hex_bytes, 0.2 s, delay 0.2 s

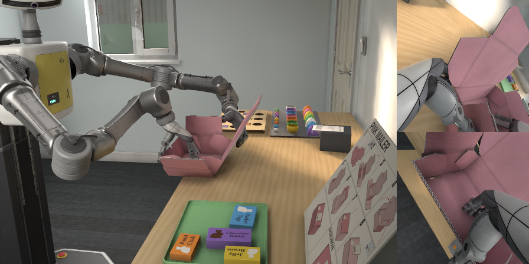R -91 477 1315, -21 98 -6, 95 22 23, 101, tips 9 -6 133, 25 112 135, 6 110 135, -11 113 131. L 91 415 1439, -56 28 -78, -80 -43 42, 104, tips 9 10 133, 25 -112 135, 6 -112 136, -11 -113 132. Base. Camera 1347, -1 28 96, 100 3 0

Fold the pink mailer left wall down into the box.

80080080080080080000080080080080080080080080F7F28008008007D48D285B81881485C000800800800800800800800800800800800800800800800
